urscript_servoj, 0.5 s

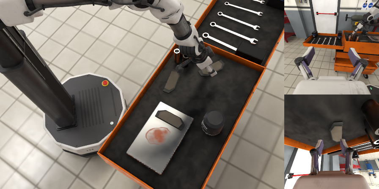R joints 91 4 68 -56 7 45, 694 -270 857, 44 6 -89, -14 99 0, 52. L joints 89 44 107 98 -90 -19, 463 329 996, 78 -63 -7, -63 -78 -2, 96. Torso joints 845. Camera 384 -814 1774, 1 47 -88, 97 -21 -10
servoj([1.5816, 0.0697, 1.1873, -0.9697, 0.1145, 0.7829]) # right
rq_move(117) # right
servoj([1.5478, 0.7593, 1.8714, 1.7147, -1.5626, -0.3339]) # left
rq_move(0) # left
set_torso([0.845])

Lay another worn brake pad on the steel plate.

servoj([1.5299, 0.0419, 1.0242, -2.2384, 0.1318, 2.0196]) # right
rq_move(70) # right
servoj([1.5448, 0.7571, 1.8692, 1.7160, -1.5654, -0.3335]) # left
